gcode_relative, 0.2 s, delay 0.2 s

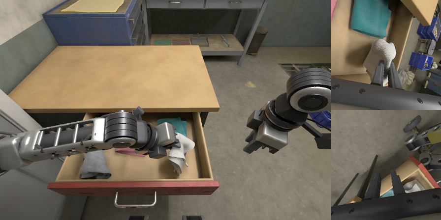R 319 -240 851, 4 6 -100, -87 49 0, 24. L 337 -29 812, 25 -57 -79, 4 -81 59, 11. Base. Head 0 49. Camera 118 0 1229, 66 0 -75, 0 -100 0

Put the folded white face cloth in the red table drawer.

T2 G91 G1 X-0.6 Y19.4 Z-6.5 A-1.7 B0.1 C-0.1 S6.9
